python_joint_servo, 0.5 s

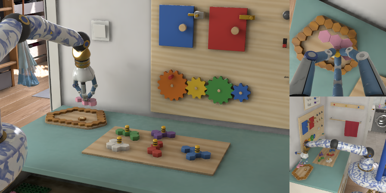R joints -19 72 -43 51 56 56 77, 757 46 100, 28 10 -96, -12 -98 -13, 9, tips 0 -13 145, 11 7 145, -10 6 145. Torso joints 490. Base. Camera -830 -823 641, 89 34 -29, 36 -93 0
arm.servo_j([-0.329, 1.260, -0.756, 0.891, 0.974, 0.979, 1.343])
arm.gripper.move(0.009)
arm.move_thumb(0.000, -0.013, 0.145)
arm.move_index(0.011, 0.007, 0.145)
arm.move_middle(-0.010, 0.006, 0.145)
torso.move(0.490)
base.move(0.000, 0.000, 0.000)

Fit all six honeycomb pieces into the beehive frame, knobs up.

arm.servo_j([-0.293, 1.357, -0.749, 0.773, 0.982, 0.953, 1.427])
arm.gripper.move(0.028)
arm.move_thumb(0.000, 0.012, 0.128)
arm.move_index(-0.020, -0.013, 0.118)
arm.move_middle(0.021, -0.013, 0.118)
